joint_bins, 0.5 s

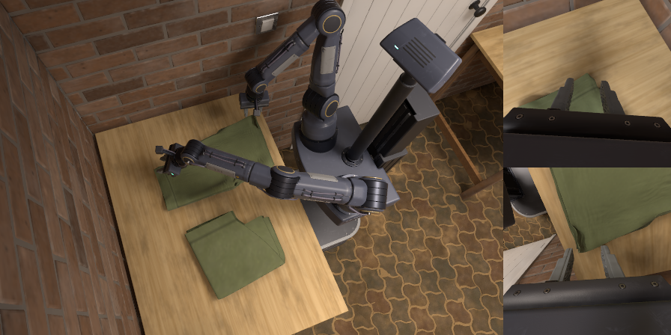R joints -17 0 -30 129 -27 49 -73, 297 -302 105, 0 0 -100, 98 -22 0, 42. L joints -26 81 25 31 -50 47 17, 704 -205 103, 51 -33 -79, -51 -86 3, 41. Torso joints 524. Base. Camera 674 417 1448, -20 -34 -92, -93 37 6

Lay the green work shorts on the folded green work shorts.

126 137 131 103 140 145 128 97 134 104 137 149 130 159 134 101 128 128 128 128
